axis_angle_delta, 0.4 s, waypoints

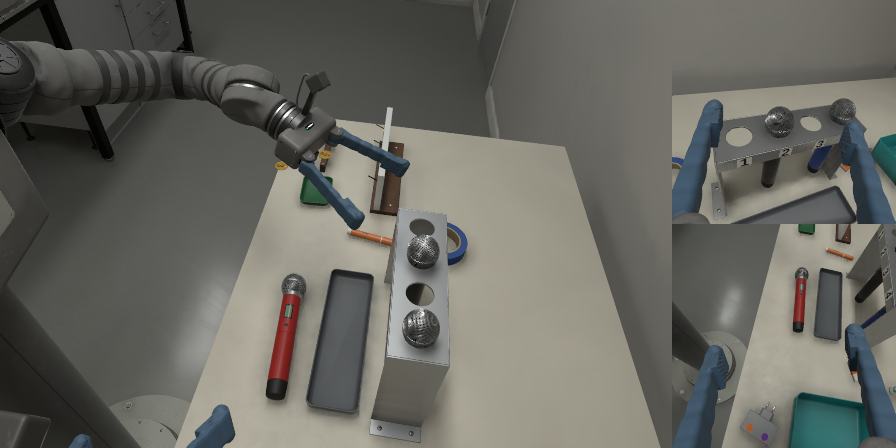R 390 -215 322, 7 74 -67, 96 14 25, 124. L 621 147 316, 81 -50 -30, -53 -85 0, 124. Camera 547 -357 777, 2 69 -73, 100 2 4

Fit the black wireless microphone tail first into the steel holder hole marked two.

done
